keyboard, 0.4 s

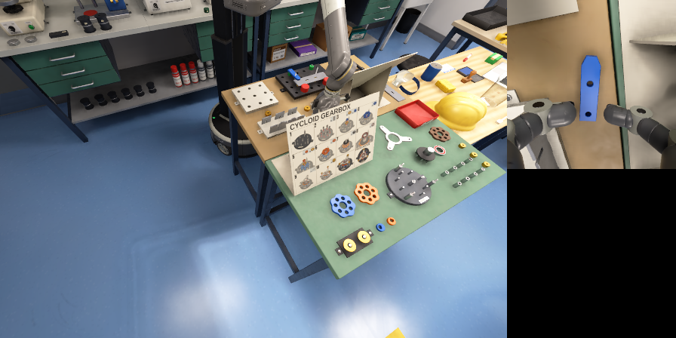R 334 713 704, 1 100 -3, 25 -3 -97, 28, tips 0 -28 158, 30 120 161, 0 23 160, -30 124 157. Base. Camera 1588, 3 84 54, 100 -4 0

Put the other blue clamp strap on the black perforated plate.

> a1 f7 x4 index 0 -2 2 ring 0 1 0
